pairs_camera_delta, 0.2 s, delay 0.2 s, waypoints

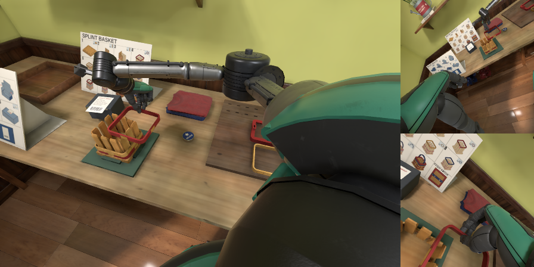R -220 -92 610, -4 69 72, 28 -69 67, 0, tips 15 39 125, 24 54 125, 7 54 124, -10 43 56, -22 42 51. L -564 152 -65, -5 69 73, -9 72 -69, 96, tips 15 12 123, 21 -106 124, 4 -106 125, -13 -107 122, -28 -104 102. Base. Head -44 45. Camera 567, 4 -68 -73

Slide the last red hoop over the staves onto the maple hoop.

R: position x=-56 y=-7 z=+5 rotation rx=+1.0 ry=-0.2 rz=+0.1 grip=+1 thumb thumb_x=+1 thumb_y=+15 thumb_z=-6 index index_x=-2 index_y=-6 index_z=-2 middle middle_x=-1 middle_y=-5 middle_z=-2 ring ring_x=+0 ring_y=+0 ring_z=+0 little little_x=+0 little_y=+0 little_z=+0 | L: position x=+0 y=+0 z=+0 rotation rx=+0.2 ry=-0.1 rz=-0.3 | base forward=+0 left=+0 turn_left=+0.0
